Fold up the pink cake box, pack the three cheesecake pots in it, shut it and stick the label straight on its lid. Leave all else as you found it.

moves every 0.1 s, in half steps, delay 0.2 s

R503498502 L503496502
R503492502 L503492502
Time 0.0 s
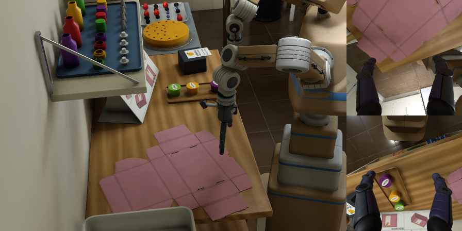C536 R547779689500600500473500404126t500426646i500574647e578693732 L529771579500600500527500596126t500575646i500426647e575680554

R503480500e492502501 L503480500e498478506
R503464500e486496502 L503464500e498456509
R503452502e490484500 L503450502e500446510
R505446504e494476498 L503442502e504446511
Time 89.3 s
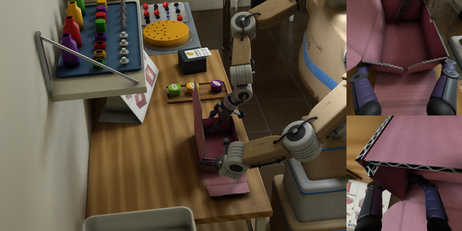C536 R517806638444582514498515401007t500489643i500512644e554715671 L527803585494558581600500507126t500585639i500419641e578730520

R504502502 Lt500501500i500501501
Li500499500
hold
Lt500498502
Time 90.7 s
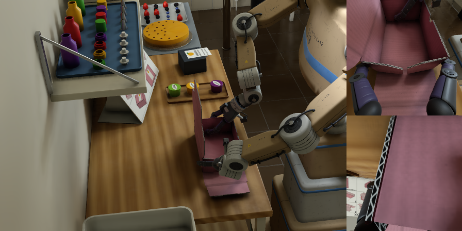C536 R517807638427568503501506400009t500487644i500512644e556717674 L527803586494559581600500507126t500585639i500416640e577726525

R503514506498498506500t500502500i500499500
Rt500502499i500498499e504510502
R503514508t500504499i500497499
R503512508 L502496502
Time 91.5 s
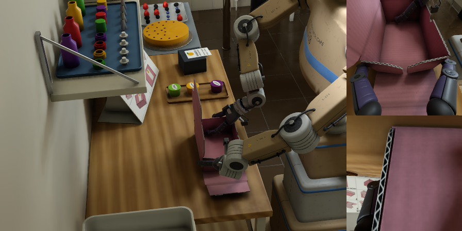C536 R517808638423563501503504400009t500486645i500511645e557720676 L527803586494559581600500507126t500585639i500415640e577726525

R503506506500500500500
R501500506502502494500
R500494506505504488500t500504499i500498499
R500490502506504480500
R502488502506504478500t500502500i500499500
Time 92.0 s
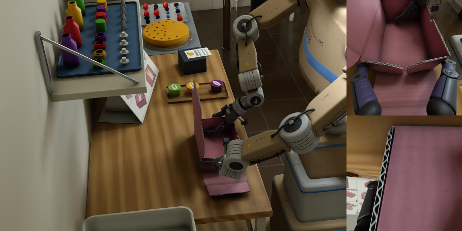C536 R517808638426567503501506400009t500486645i500511645e557720676 L527803586495559581600500507126t500585639i500415640e577726525

R502488502506504480500
R502492502505504486500i500498500
Ri500497499
hold
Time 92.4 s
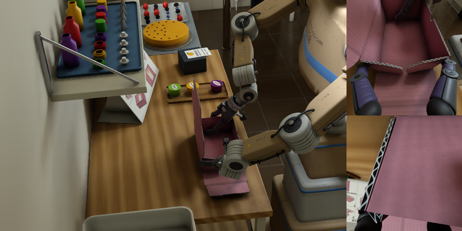C536 R517807639437577509499510401009t500487646i500512645e556718676 L527803586495559581600500507126t500585639i500415640e577726525

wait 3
R502498504
hold
Li500501500
hold
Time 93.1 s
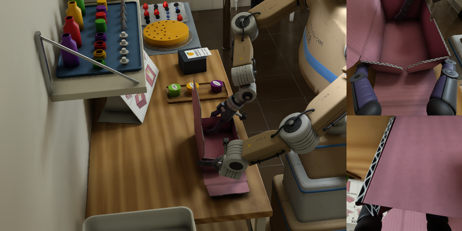C536 R517807639438578510499511401009t500487646i500512645e556717676 L527803586495559581600500507126t500585639i500415640e577726525

hold
R502496502
Rt500505498i500492497
Rt500510496i500486494
Rt500512495i500482492
Li500501501
Rt500512495
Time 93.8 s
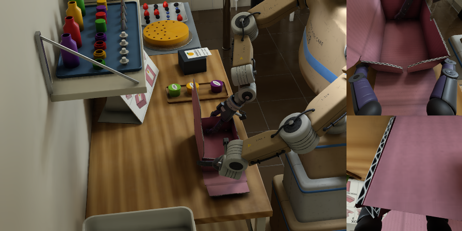C536 R517807639438578510499511401006t500488645i500510645e556717676 L527803586495559581600500507126t500585639i500415640e577726525

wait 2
R502498502497498510500t500510496i500486494
R504500502492496519500t500508497i500489496
R506504504490494525500t500506498i500491497
R506504504492492527500t500505498i500492497
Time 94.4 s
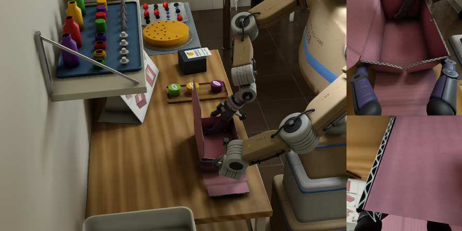C536 R517807639436576509499510401004t500489645i500509645e556718676 L527803585495559581600500507126t500585639i500415640e577726525

R506504502492494521500i500493497
R504504502495496514500t500504498i500494497
R504508502497496508500t500506498i500494497
R504512504t500507497i500493497 Lt500499501
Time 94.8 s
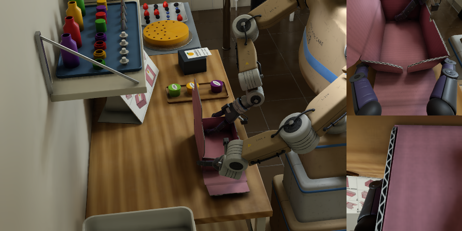C536 R517807639423564501502504400005t500488646i500510645e557720678 L527803586495559581600500507126t500585639i500415640e577726525

R504510504t500508497i500492497
Rt500509496i500492497
Rt500510496i500491496 Lt500501499i500498498
Lt500502499
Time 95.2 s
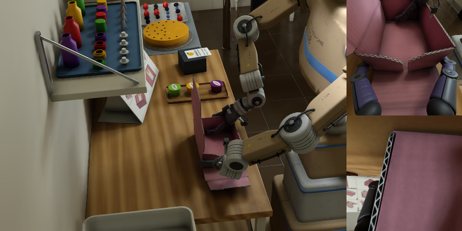C536 R517808639422562500503504400005t500487646i500508644e558721677 L527803586495559581600500507126t500586639i500416641e577726525

hold
hold
R506508502 Li500499500
R506510502 Lt500499500
hold
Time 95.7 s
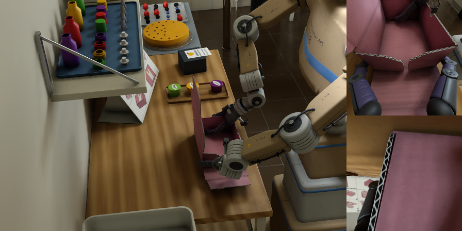C536 R517808639422562500503504400004t500487646i500508644e558721677 L527803586495559581600500507126t500588638i500414639e577726525

R506510504
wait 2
R506504504498498502500 L502500502i500504502
R506500504 L502504502t500496502i500509504
R504494504498496500500 L504504502t500493504i500514506
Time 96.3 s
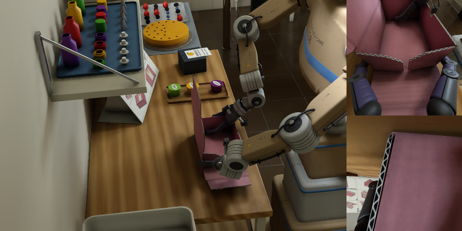C536 R517809639422563500503504400004t500487646i500508644e558721677 L527803586495559581600500507126t500587638i500413639e577726525

R504490504498494500500 L504504502t500491505i500514506
R504486502496494500500 L502506502
R504484500496496498500 L502506502i500509504
Ri500493497 L504504500t500494503i500504502
